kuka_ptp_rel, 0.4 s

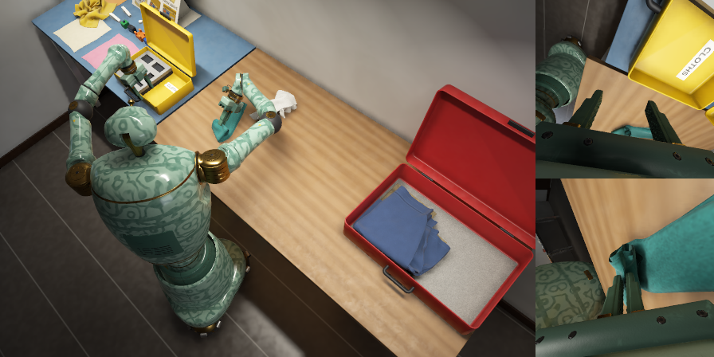R joints 88 47 -79 76 -94 119 -53, 503 -226 56, -50 57 -66, 43 -49 -75, 7. L joints 110 15 -79 53 145 -125 -41, 635 102 170, -15 -22 -96, 82 -57 0, 66. Torso joints 190. Base. Camera -707 -496 1533, 52 5 -86, -6 -99 -9

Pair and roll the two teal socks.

R: PTP_REL {A1 -0.18, A2 -3.78, A3 -3.64, A4 -8.55, A5 0.09, A6 5.47, A7 -10.41}
R: GRIP(7.4)
L: PTP_REL {A1 -0.01, A2 -0.04, A3 0.00, A4 -0.11, A5 -0.01, A6 -0.02, A7 -0.06}
